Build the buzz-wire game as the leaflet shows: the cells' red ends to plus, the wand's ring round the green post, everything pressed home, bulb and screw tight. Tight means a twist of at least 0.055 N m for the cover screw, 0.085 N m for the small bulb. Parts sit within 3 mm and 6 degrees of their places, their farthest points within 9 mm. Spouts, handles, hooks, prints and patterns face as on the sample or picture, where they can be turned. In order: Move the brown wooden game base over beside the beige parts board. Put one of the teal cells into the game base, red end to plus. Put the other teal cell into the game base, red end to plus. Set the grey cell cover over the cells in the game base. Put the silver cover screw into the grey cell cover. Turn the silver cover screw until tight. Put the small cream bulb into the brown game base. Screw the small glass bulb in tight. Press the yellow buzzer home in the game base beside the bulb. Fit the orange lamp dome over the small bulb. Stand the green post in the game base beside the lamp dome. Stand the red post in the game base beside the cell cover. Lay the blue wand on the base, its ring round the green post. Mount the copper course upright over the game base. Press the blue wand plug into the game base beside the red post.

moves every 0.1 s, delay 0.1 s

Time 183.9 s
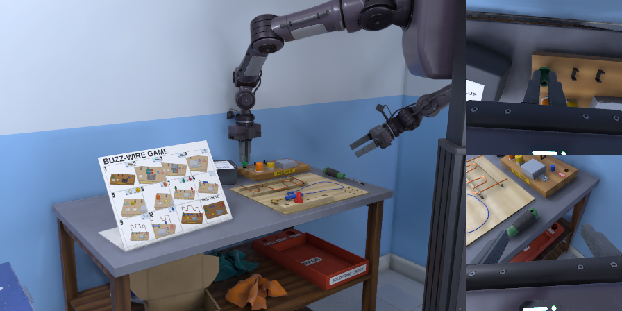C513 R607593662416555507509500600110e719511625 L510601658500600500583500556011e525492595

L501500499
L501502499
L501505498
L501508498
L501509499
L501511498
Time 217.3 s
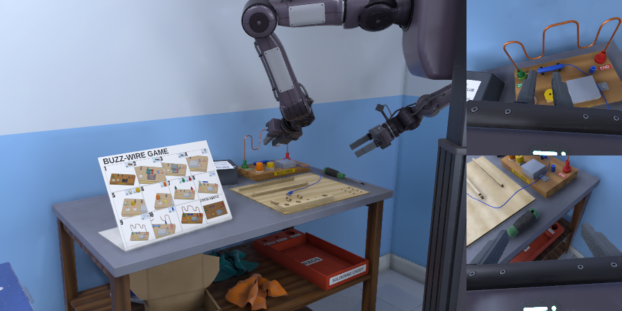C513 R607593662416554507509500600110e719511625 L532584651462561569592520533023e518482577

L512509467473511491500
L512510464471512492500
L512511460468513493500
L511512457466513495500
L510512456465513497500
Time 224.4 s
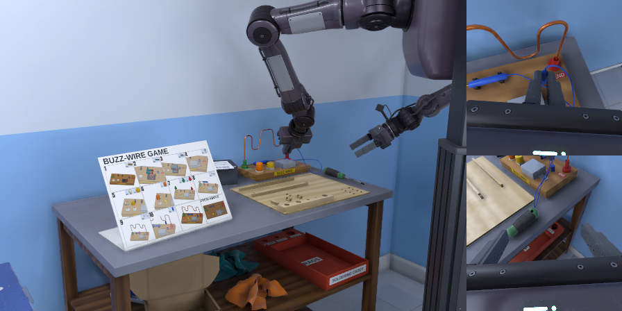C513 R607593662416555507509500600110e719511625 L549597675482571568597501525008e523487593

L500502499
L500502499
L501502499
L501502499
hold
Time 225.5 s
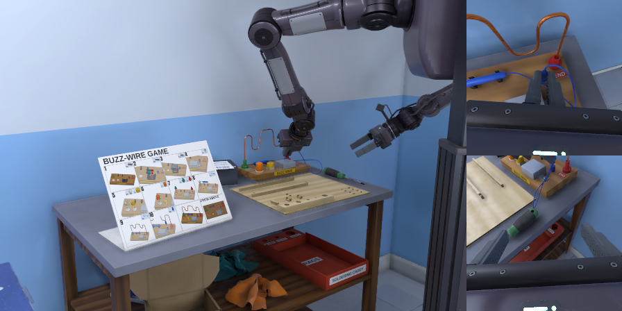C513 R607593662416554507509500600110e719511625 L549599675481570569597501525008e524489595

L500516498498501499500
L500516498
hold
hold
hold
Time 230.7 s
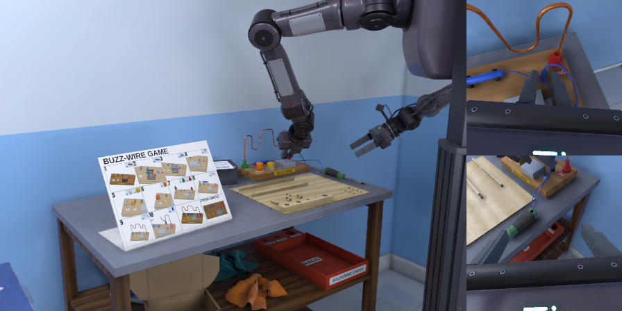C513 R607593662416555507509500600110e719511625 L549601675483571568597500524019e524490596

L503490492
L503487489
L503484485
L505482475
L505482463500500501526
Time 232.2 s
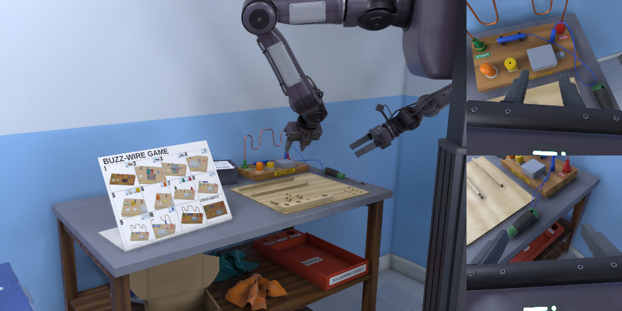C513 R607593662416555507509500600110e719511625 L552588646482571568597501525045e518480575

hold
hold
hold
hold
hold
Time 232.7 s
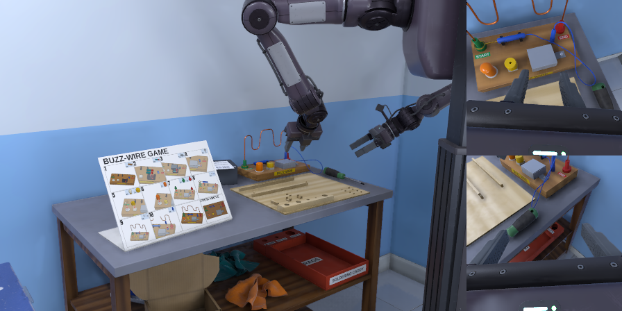C513 R607593662416555507509500600110e719511625 L552588646482571568597501525045e518480575

done
